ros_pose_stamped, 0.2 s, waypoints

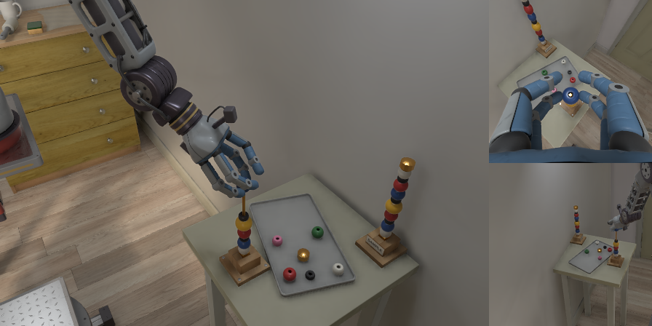R 609 -477 266, 47 -52 -71, -75 -66 -1, 24, tips 18 -20 146, 18 20 146, -18 21 147, -18 -20 147. Camera 297 -957 761, 42 66 -62, 84 -54 0
pose: {position: {x: 0.6085, y: -0.4774, z: 0.2659}, orientation: {x: 0.843, y: -0.382, z: 0.347, w: 0.154}}
gripper: {position: 0.0236}
thumb: {thumb_x: 0.0184, thumb_y: -0.0197, thumb_z: 0.1465}
index: {index_x: 0.0184, index_y: 0.0199, index_z: 0.1465}
middle: {middle_x: -0.0184, middle_y: 0.0206, middle_z: 0.1470}
ring: {ring_x: -0.0184, ring_y: -0.0203, ring_z: 0.1466}

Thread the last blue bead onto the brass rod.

pose: {position: {x: 0.6085, y: -0.4774, z: 0.2259}, orientation: {x: 0.843, y: -0.382, z: 0.347, w: 0.154}}
gripper: {position: 0.0239}
thumb: {thumb_x: 0.0184, thumb_y: -0.0202, thumb_z: 0.1469}
index: {index_x: 0.0184, index_y: 0.0199, index_z: 0.1473}
middle: {middle_x: -0.0184, middle_y: 0.0111, middle_z: 0.1440}
ring: {ring_x: -0.0184, ring_y: -0.0119, ring_z: 0.1441}
